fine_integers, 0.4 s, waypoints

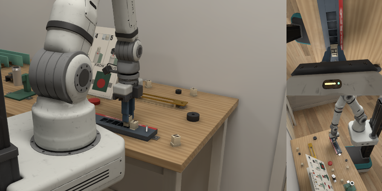R 368 112 52, -1 0 -100, 96 27 -1, 21. Base. Camera -341 -649 513, 67 66 -35, 70 -71 2
36803,11236,5197,-18994,-24970,48,2080,0,0,0

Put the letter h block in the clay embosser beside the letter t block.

36816,11241,4388,-18994,-24970,48,0,-1,0,5
